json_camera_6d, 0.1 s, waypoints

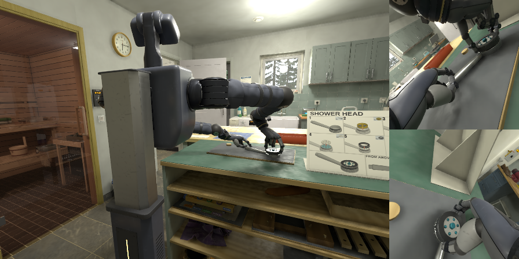R 447 118 1040, 4 99 16, 59 11 -80, 67, tips 15 6 124, 24 87 125, 6 87 125, -10 43 56, -22 42 51. L 296 133 1153, 37 89 26, -87 43 -24, 0, tips 33 -78 95, 29 -110 121, 5 -40 64, -10 -38 59, -22 -37 55. Base. Camera 345, -3 -99 -16
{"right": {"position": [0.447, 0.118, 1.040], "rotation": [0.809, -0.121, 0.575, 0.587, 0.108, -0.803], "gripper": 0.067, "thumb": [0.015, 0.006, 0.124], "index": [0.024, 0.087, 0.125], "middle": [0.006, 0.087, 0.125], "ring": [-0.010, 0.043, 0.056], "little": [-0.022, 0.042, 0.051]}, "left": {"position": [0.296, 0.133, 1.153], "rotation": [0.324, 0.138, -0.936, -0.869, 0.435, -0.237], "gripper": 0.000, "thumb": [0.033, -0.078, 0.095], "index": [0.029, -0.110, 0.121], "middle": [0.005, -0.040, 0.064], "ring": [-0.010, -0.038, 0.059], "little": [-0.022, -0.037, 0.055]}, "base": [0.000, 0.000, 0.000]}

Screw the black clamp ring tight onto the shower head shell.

{"right": {"position": [0.448, 0.118, 1.040], "rotation": [0.808, -0.121, 0.577, 0.589, 0.108, -0.801], "gripper": 0.052, "thumb": [0.019, 0.044, 0.117], "index": [0.021, 0.068, 0.124], "middle": [0.006, 0.069, 0.121], "ring": [-0.010, 0.043, 0.056], "little": [-0.022, 0.042, 0.051]}, "left": {"position": [0.294, 0.137, 1.155], "rotation": [0.336, 0.140, -0.931, -0.873, 0.418, -0.252], "gripper": 0.000, "thumb": [0.033, -0.078, 0.096], "index": [0.028, -0.102, 0.124], "middle": [0.005, -0.040, 0.064], "ring": [-0.010, -0.038, 0.059], "little": [-0.021, -0.037, 0.055]}, "base": [0.000, 0.000, 0.000]}
